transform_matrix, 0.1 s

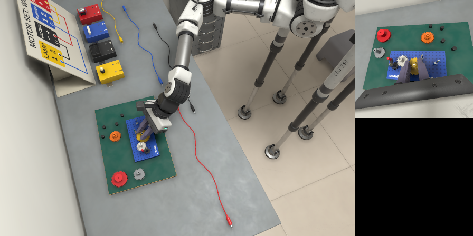R 885 21 855, 65 1 -76, 3 -100 2, 19. Base. Camera 938 431 1756, -19 -40 -89, -89 46 -2
matrix: 0.758 0.034 0.651 0.885 0.036 -0.999 0.010 0.021 0.651 0.017 -0.759 0.855; gripper: 0.019
base: 0.000 0.000 0.000

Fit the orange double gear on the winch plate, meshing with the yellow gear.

matrix: 0.758 0.034 0.651 0.886 0.037 -0.999 0.010 0.021 0.651 0.017 -0.759 0.861
